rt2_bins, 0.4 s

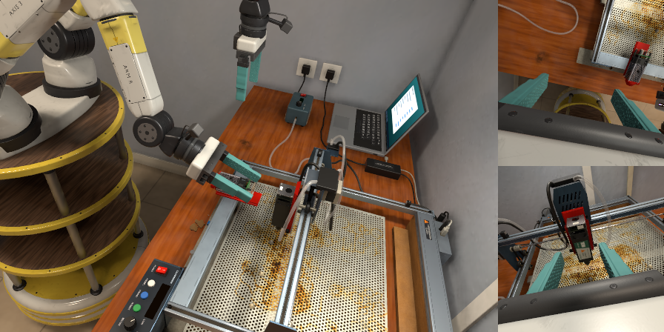R 767 -113 959, 93 0 -37, 0 -100 0, 62. L 670 144 1076, 0 0 -100, 0 -100 0, 110. Camera 877 -665 1500, -16 74 -65, 95 29 9

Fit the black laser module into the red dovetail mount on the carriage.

0 118 128 137 128 128 128 112 128 128 128 128 128 128 0
